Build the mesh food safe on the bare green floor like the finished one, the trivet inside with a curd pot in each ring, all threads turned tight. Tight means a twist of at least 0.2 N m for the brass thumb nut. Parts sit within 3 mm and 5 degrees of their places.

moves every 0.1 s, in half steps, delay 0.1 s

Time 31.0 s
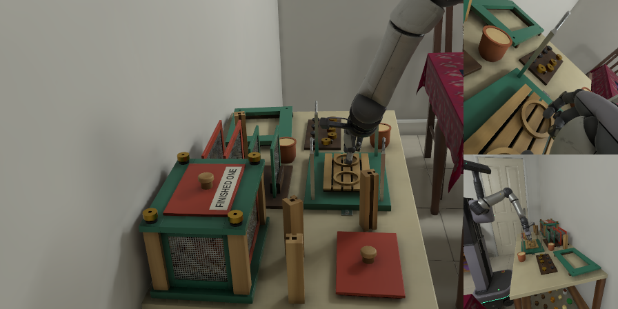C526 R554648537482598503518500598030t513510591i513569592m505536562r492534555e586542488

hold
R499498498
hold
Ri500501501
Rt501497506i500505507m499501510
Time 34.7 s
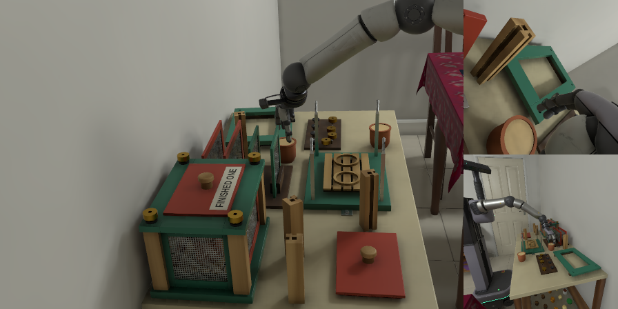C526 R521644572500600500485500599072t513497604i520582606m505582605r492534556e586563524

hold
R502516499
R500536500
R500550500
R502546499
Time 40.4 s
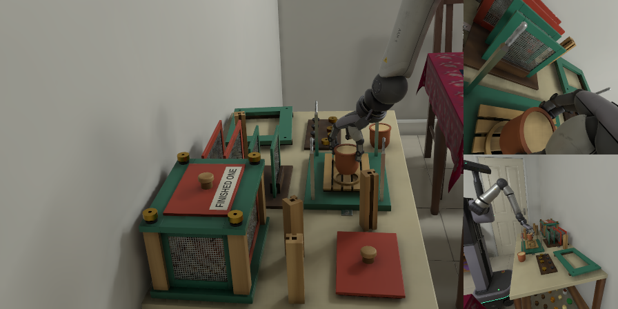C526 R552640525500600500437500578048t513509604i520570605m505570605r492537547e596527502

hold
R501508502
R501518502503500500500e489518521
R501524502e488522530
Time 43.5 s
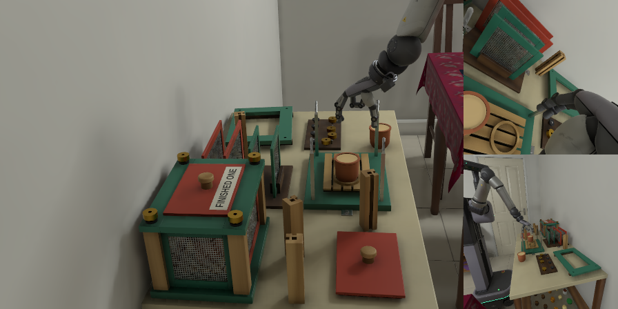C526 R562626543500600500417500555071t513498604i520581605m505581605r492534555e617518527

R543470565500462500500e603508564
R525482539e569512543
Re538514529
R501498502502498499500e525516526
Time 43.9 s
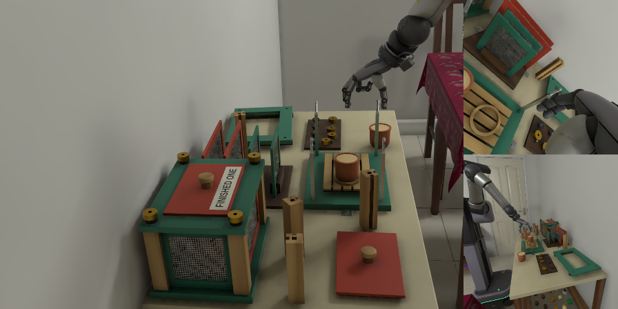C526 R569621553500600500407500538071t513498604i520581605m505581605r492534555e636519539

Re526518528
R506496508502494499500t500499500
R512490519500490500500
R516486528500484500500
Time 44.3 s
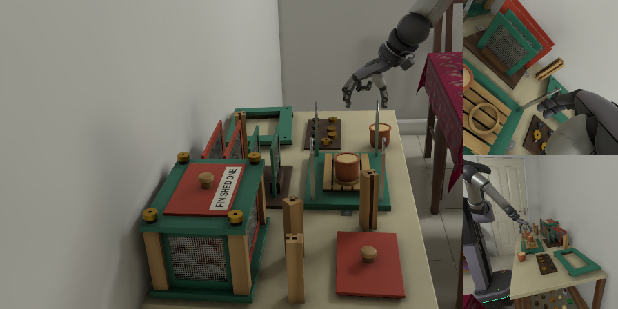C526 R569621554500600501407500536071t513497604i520581605m505581605r492534555e640522543

R522486528499482498500
R522486531500482497500
R527480545500476500500e469470456
R535472564501466502500e438466439
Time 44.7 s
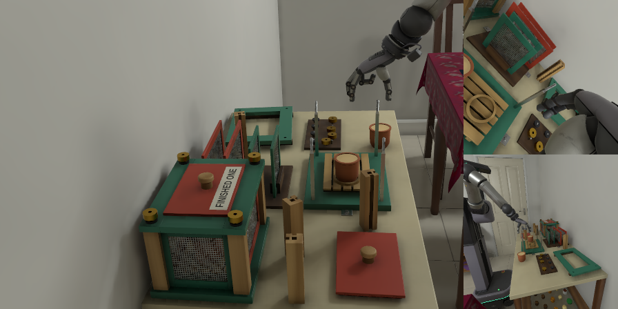C526 R574619560502600500403502524072t513497604i520581605m505581605r492534555e641518539

R540464581501458504500e422476442
R543462588502454503500e426498466
R546494579500456500500e438528508
R545534571499458498500e456552544
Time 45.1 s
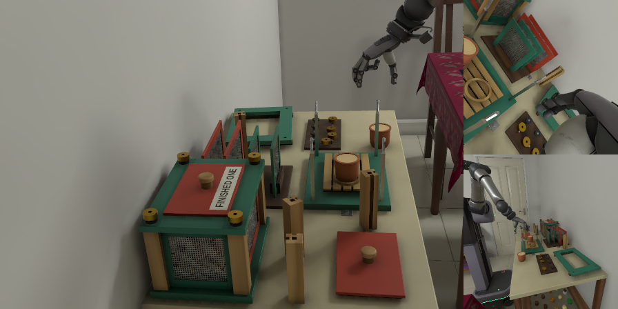C526 R581614575500600501400500499072t513497604i520581605m505581605r492534555e629517533

R535578551500470500500
R520606530500482500500
R509618511
R503614500
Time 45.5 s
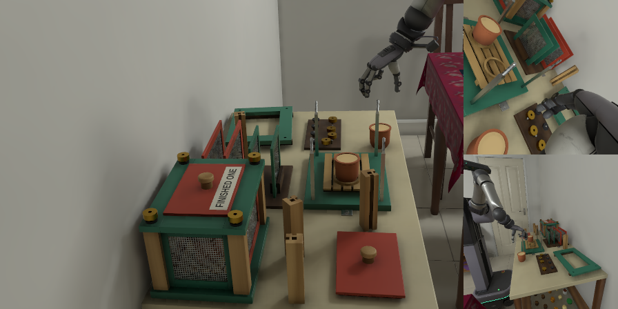C526 R585627582500600500401500485072t513497604i520581605m505581605r492534555e626526542

R502592499e508566552
R500566497
R500536497
R500516497
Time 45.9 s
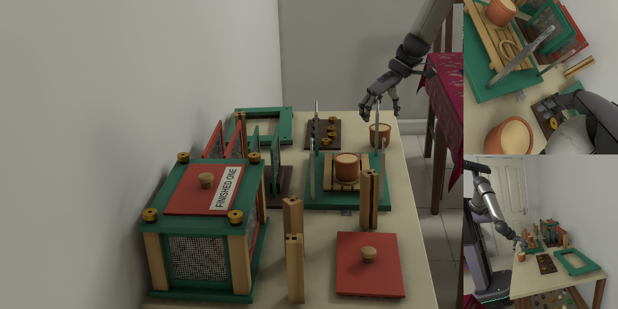C526 R586644582500600500401500485072t513497604i520581605m505581605r492534555e626538552

hold
hold
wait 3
R499496496
hold
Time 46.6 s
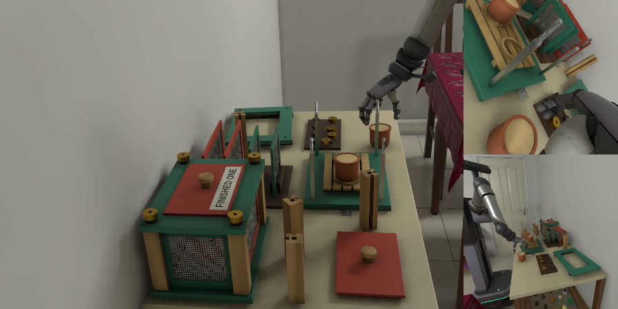C526 R586644582500600500401500485072t513497604i520581605m505581605r492534555e627539552

hold
hold
R500518500
R498538501498500501500
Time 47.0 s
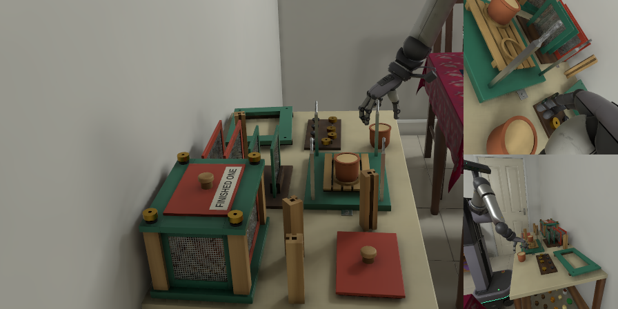C526 R586644582500600500401500485072t513497604i520581605m505581605r492534555e626538552

R498550501
R500548500
R502530499
R500514497
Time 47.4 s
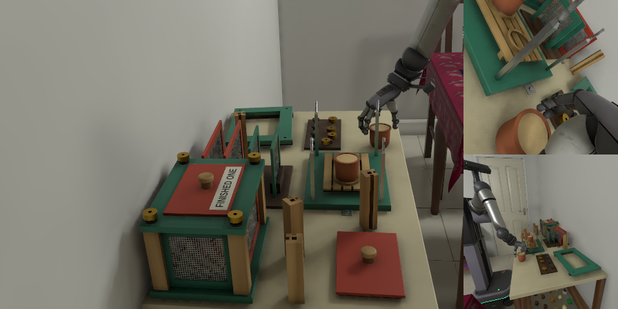C526 R585653582500600499401500485072t513497604i520581605m505581605r492534555e626546556

R500502497
Rt500505500i500496500m500496500
Rt500506500m500495500
Rt500506500i500496500m500495500
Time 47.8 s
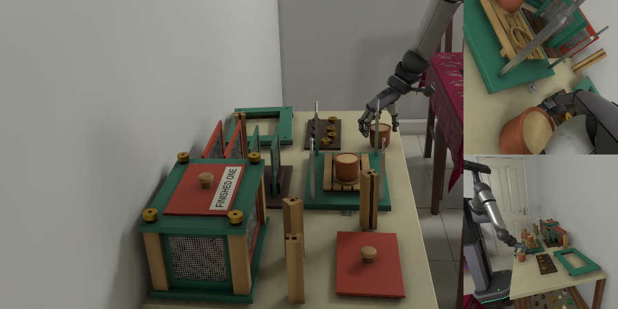C526 R585653582500600500401500485065t513501604i520578605m505578605r492534555e627546556

Rt499506500i500495500m500495500
Rt499506500m500495500
Rt500506500i500495500m500495500
Rt500505500i500495500m500495500
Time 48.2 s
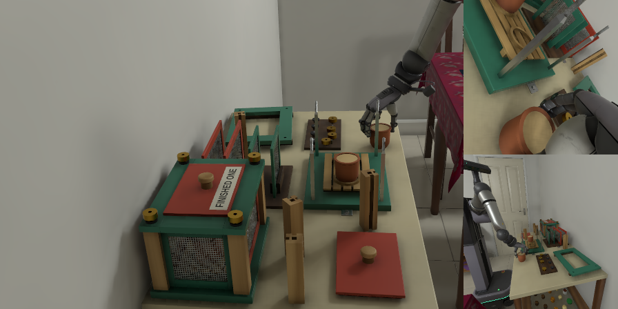C526 R585653582500600500401500485054t512506604i520573605m505573605r492534555e627546556

Rt500499500i500495500m500495500
Rt500502500i499500500m500499500
Rt500509500i499498500m500498500r500500499
Rt501516499i499496500m500496499r500500497
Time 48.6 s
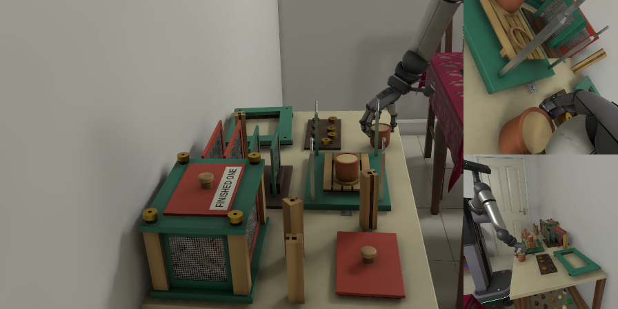C526 R585653582500600500401500485051t513507604i520571605m505570606r492534555e627546556

Rt501516499i500494500m500494499
Rt501515498i500492499m500492498
Rr500500498
Rr500500498
Ri499493500r500500498
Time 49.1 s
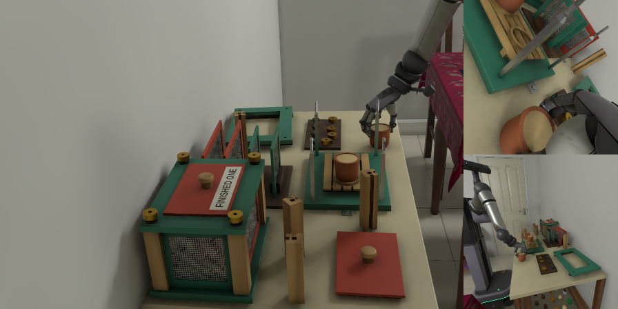C526 R585653582500600500401500485049t513509604i520570605m505570605r492534552e627546556

hold
Rr500500498
R500494497
R500472497
R500444497r500501498e500458480
R499408498e497434464
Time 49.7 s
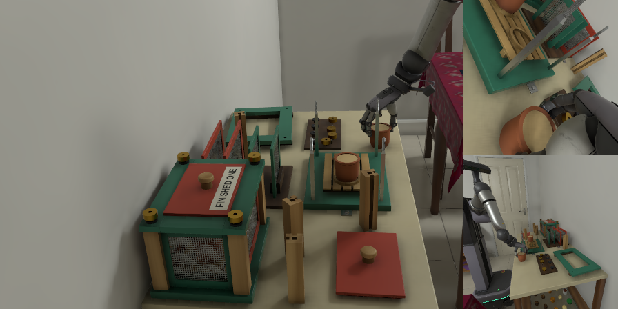C526 R585653582500600499401500485049t513509604i520571605m505570605r492534549e626545555

R500382497e496418450
R500368497e495414438
R500362497e495418431
R497364492e495424428
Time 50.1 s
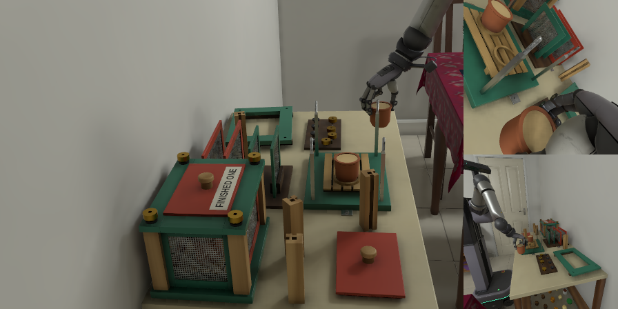C526 R585635582499600500401499485049t513509604i520571605m505570605r492535547e626532548

R491366485e495430425
R471384462e490440422
R451406437e485450418
R431444414e477464424
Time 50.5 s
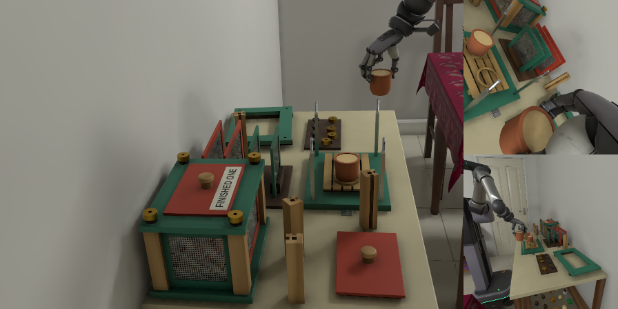C526 R583612580499600500401499485049t513509604i520571605m505570605r492535547e625519534

R420474403e473476432
R416502398e470488445
R416518398e467496454
R423540403e465506474
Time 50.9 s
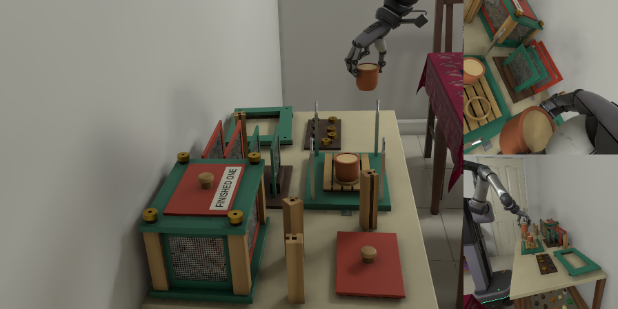C526 R570606565500600500401500485049t513509604i520571605m505570605r492535547e621514522

R431564414e463520498
R452594438e466538534
R471612462500500500500t500515498r500501499e471554563
R488618481
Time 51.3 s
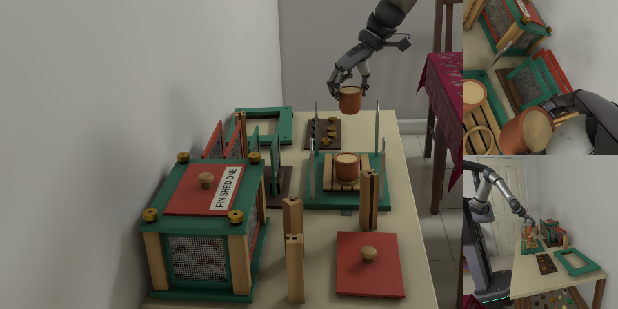C526 R558616550500600500401500485049t513509604i520571605m505570605r492535547e614517520

R497612492
R500586497
R500558497
R502530496
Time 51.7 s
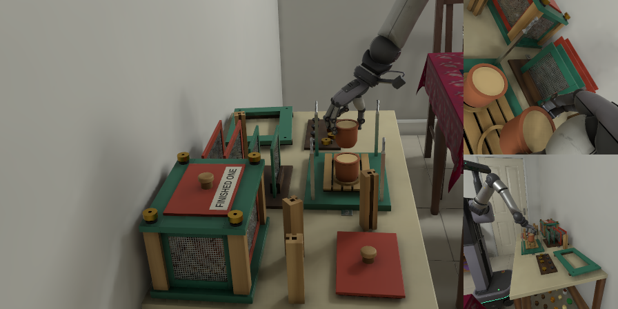C526 R556637548500600500401500485049t512509604i520571605m505570605r492536546e609530534

hold
R502500499
hold
hold
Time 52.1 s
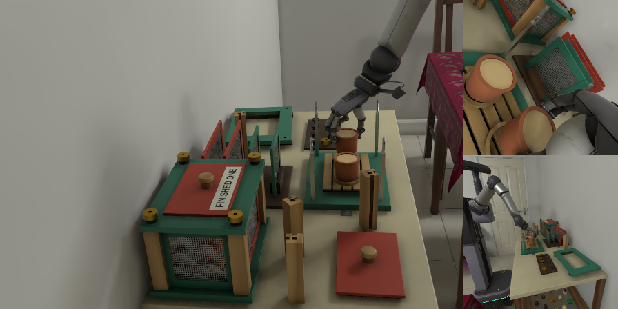C526 R556640548500600500401500485049t512509604i520571605m505570605r492536546e609531535

R501508502498500501500
R501516502496500501500
R501522502
R500522500
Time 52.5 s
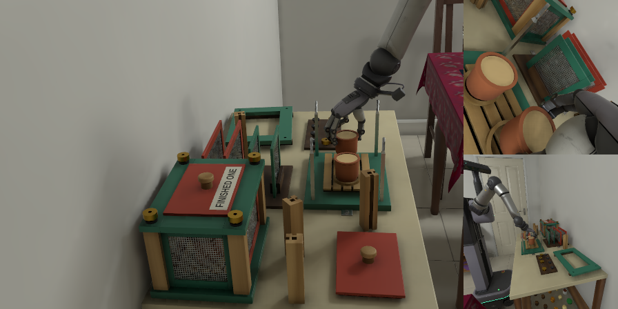C526 R556642548500600498401499485049t512509604i520571605m505570605r492536546e608533536

R502520499
R502516499
hold
R500502497
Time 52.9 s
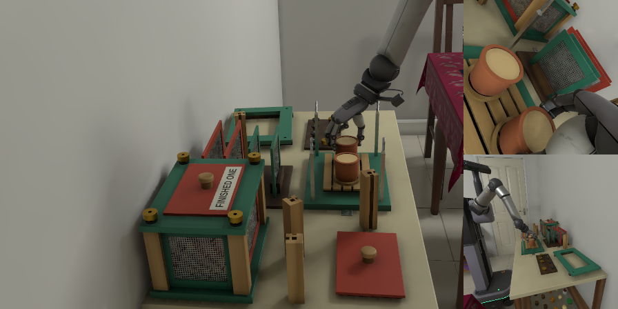C526 R556645549500600498401499485049t512509604i520571605m505570605r492536546e607535537

hold
R500500497
hold
Rt500511499i500495500m499495500
Rt500504500i500498500m500498500
Rt500499500i500501500m500501500
Rt500498500i500502500m501502500
Rt500497500i500503500m500503500
Rt500496500i500504500m500504500
Rt501494500i500504500m500504500r500499504
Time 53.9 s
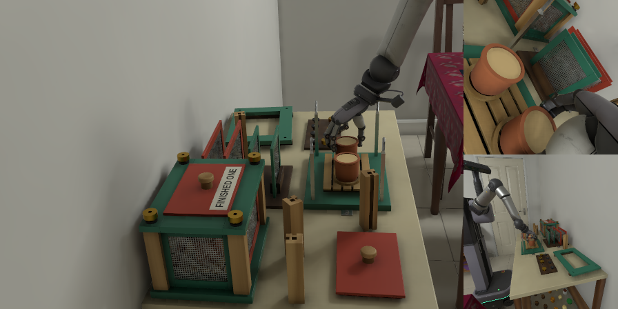C526 R556646549500600498401499485055t512506604i520573605m505573605r492536546e607536538

Rt501496500m500503500r500499505
Rr500500505
Rm500501500r500499505
R500496497
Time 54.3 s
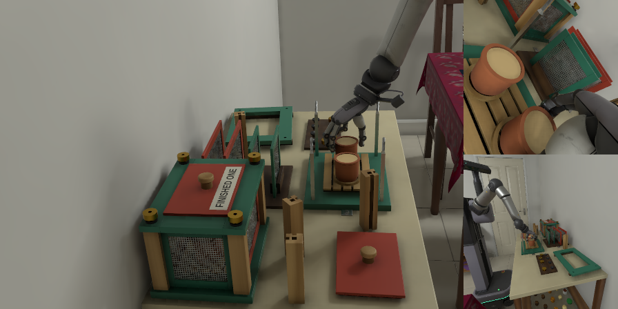C526 R556646549500600498401499485062t513502604i520577605m505577605r492535552e607536538

R500474497r500499503
R501452492t500502500m500499500
R501434462t500507500i500498500m500497500
R502430428t500503500i500497500
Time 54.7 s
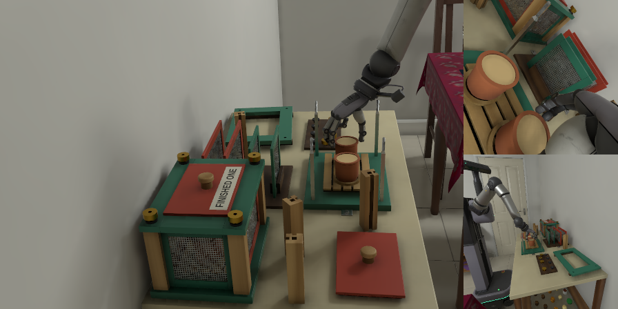C526 R556641548500600498401499485061t513503604i520577605m505576605r492534555e608533536

R501432400502498499500t500504500i500498500
R502436388t500508500i500496500m500496500r500500498
R501438383t500502500i500499500m500499500r500499500
R502438382t500506500i500497500m500496500r500500499
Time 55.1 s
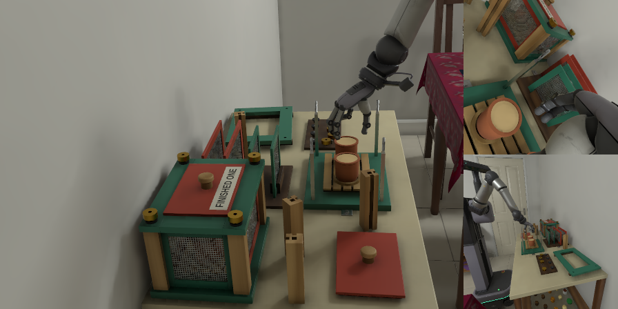C526 R556629532500600498401500484050t513510604i520573605m505572605r492534554e612522527

R502440382t500499500i500499500m500499500r500500501
R502440382503500500500t500499500i500496500m500497500
R502442382t500502500i500499500
R502446382t500508500i500497500m500496500r500500499
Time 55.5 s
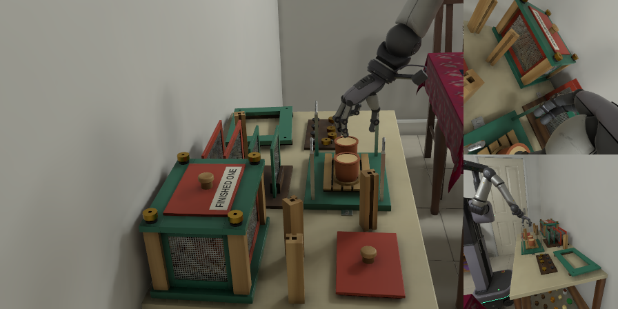C526 R556619511500600500401500484047t513510604i520570605m505570605r492534555e615513511

R501470383500498500500t500501500i500499500m500499500r500500501
R500500389t500504500i500496500m500497500r500500499
R501542416t500497500i500498500m500499500r500500501
R500570447e442542408
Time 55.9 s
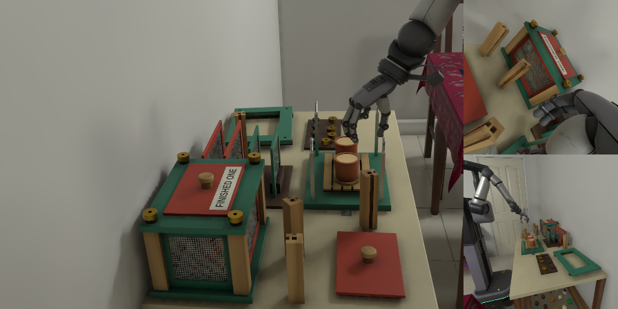C526 R556616490500600500401500483040t513515605i520567606m505567605r492534555e617510488

R499570476e441544447
R498552494e454534477
R500528500e475518491
hold
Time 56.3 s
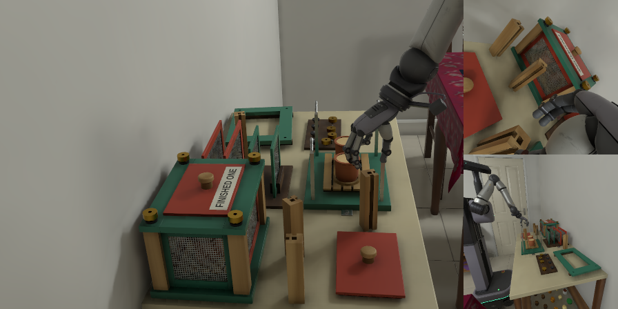C526 R555625487500600500401500483042t513512604i520567606m505567605r492534556e610515482

hold
hold
hold
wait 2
R500500500
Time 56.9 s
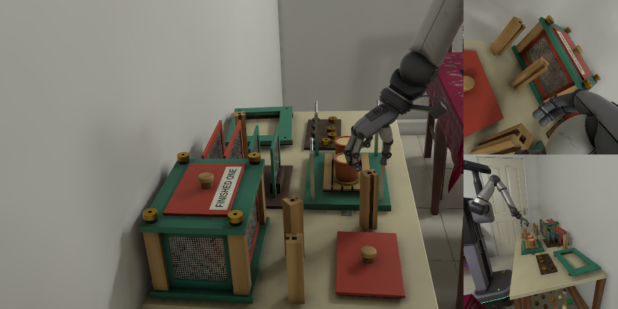C526 R555626487500600500401500483042t513512604i520567606m505567605r492534556e608516481

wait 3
R501512502e488508504
R501526502e477516510
R500538503e466524511
R498542501e466528511
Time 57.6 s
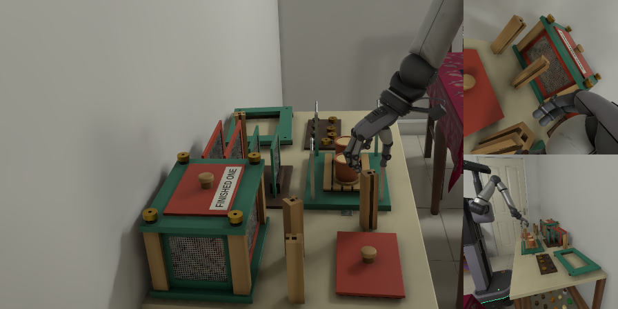C526 R556629488500600500401500483042t513512604i520567606m505567605r492534556e605519483

R500540500e467526510
R502532499e475522507
R502520499e482514503
Re493506501
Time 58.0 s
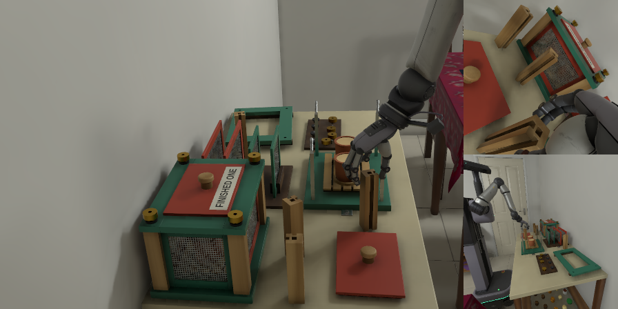C526 R555635488500600500401500483042t513512604i520567606m505567605r492534556e601522484

hold
Rt500504500i500496500m500496500
Rt500505500i500495500m500495500
Ri500495500m500495500
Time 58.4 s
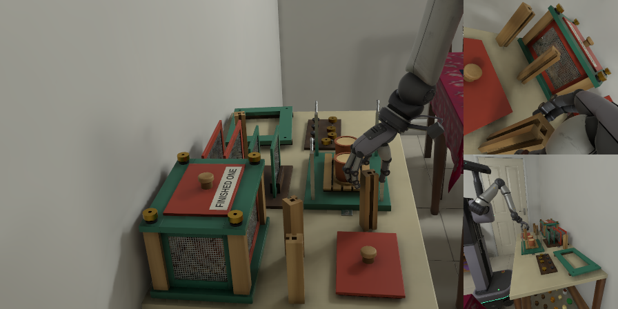C526 R555636488500600500401500483041t513513604i520566606m505566605r492534556e600523484

Rt500504500i500494500m500495500
Rt500504500i500494500m500495500
Rt500504500i500494500m500495500
Rt500504500i500494500m500495500
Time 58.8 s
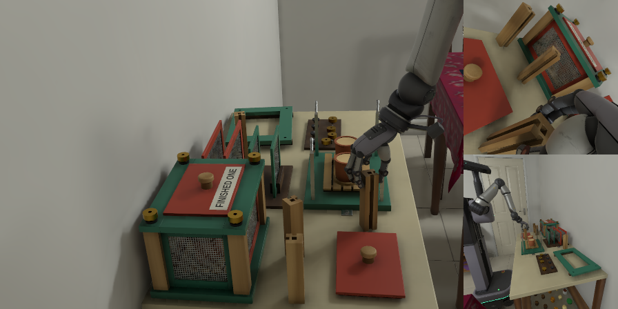C526 R555636488500600500401500483028t513518605i520559606m505559605r492534556e600523484

Rt499500500i500498500m500495500
Rt500503499i500498499m500499499
Rt500509498i499496499m500498499r500500499
Rt501514497i499494498m500496498r500500497
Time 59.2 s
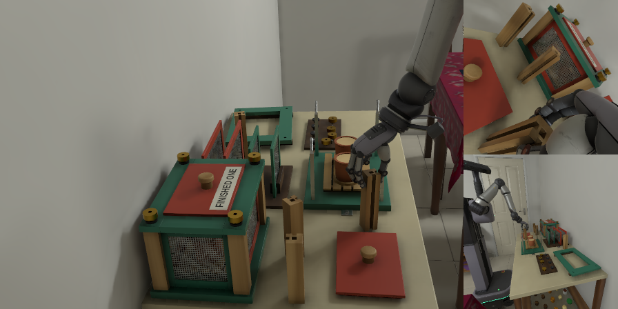C526 R555636488500600500401500483025t513518605i520555606m505556606r492534556e600523484

Rt501514497m500494498
Ri499492498m500493498
Rr500500498
Rr500500498
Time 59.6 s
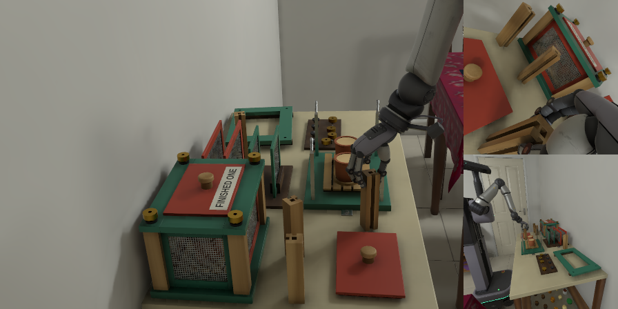C526 R555636488500600500401500483022t513521604i520555605m506556605r492534553e600523484

Ri499493498m499494498r500500498
hold
Rt502513497r500500498
R502494499
R500474500e518478524
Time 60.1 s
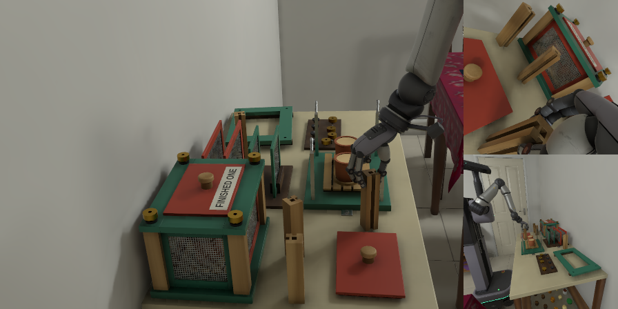C526 R555636488500600500401500483022t513521604i520555605m505555605r492534550e600523484

R500448500r500501498e538458539
R497416502500496500500e565438561
R494394505500490500500
R486388511500478500500
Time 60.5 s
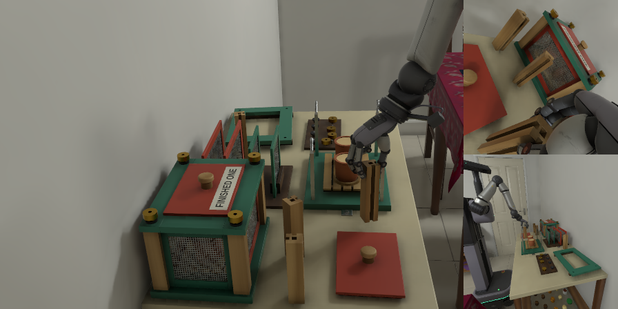C526 R555627488500600500402500482022t513520604i520555605m505555605r492535548e609514493

R477396520500466500500t501513497r500501499
R471418528500458500500
R467440533500456500500
R466454534500456500500
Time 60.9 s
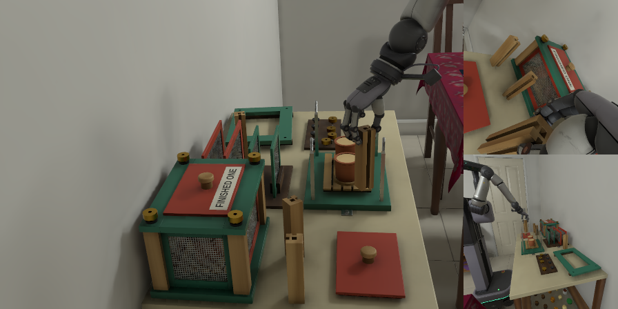C526 R552612491500600500406500466022t513520604i520555605m505555605r492536547e619511514

R466458534500456500500
R467460533500456500500
R467460533500456500500
R469460532500456500500
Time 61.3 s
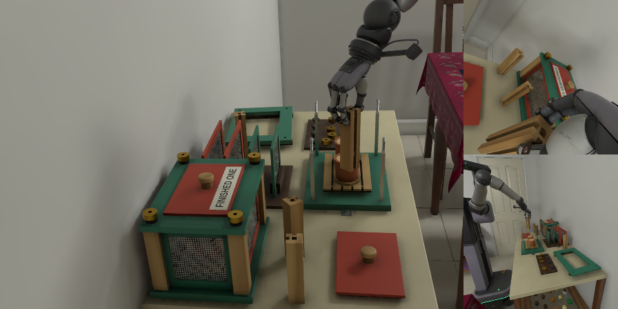C526 R545603498500600500420500440022t513520604i520555605m505555605r492536547e623531545

R469460532500456500500
R469460532500456500500
R469460529500454500500
R469460529500454500500
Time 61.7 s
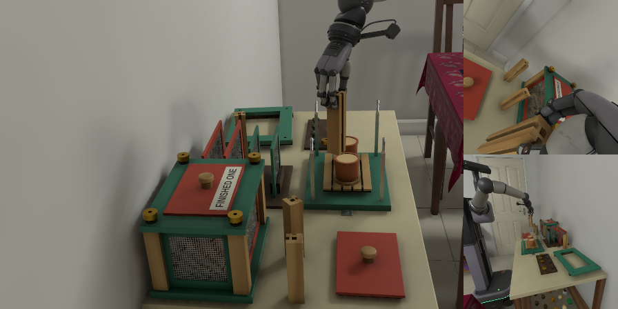C526 R540596504500600500439500421022t513520604i520555605m505555605r492536547e619540549

R468460527500454500500
R469460529500454500500
R469462529501456502500
R473480524501460502500
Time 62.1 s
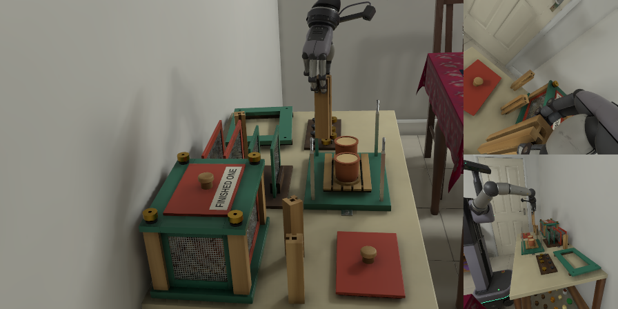C526 R535591509500600500460500409022t513520604i520555605m505555605r492536547e613543547

R477500520500466500500
R486518511500478500500
R494524505
R500518500
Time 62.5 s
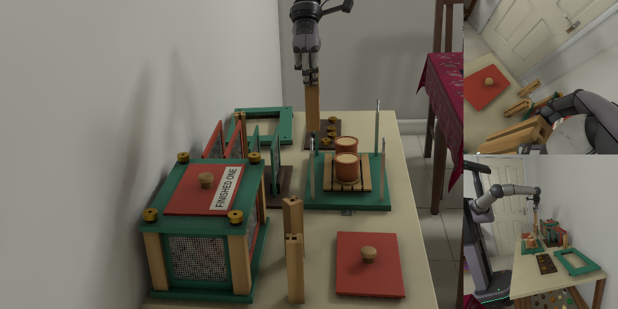C526 R531589513500600500480500402022t513520604i520555605m505555605r492536547e606546543

hold
R502502499
hold
hold
